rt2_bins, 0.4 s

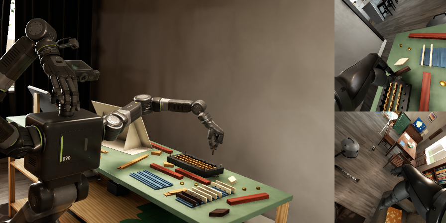R 421 -272 1362, 0 0 -100, 100 0 0, 96, tips 15 -12 123, 21 106 124, 4 106 125, -13 107 122, -28 104 102. L 283 718 1032, 0 -5 -100, -80 -60 3, 0, tips 15 -34 125, 16 -52 126, 6 -44 71, -10 -41 63, -21 -39 57. Base. Camera 1371 -877 1572, -66 73 -19, 73 68 7

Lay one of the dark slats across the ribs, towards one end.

0 128 128 129 128 128 128 0 128 128 128 128 128 128 128 128 128 128 128 128 128 128 128 102 136 119 131 121 94 255 128 128 128 128 128 128 128 128 128 128 128 128 128 128 128 128 128 128
